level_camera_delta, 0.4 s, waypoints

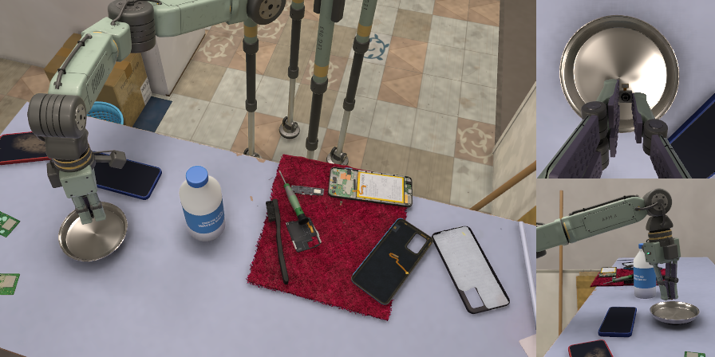R -340 809 484, -6 99 -11, -33 9 94, 11. Camera 886, 1 82 57, 100 -1 0

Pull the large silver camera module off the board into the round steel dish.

R499517489512500494498
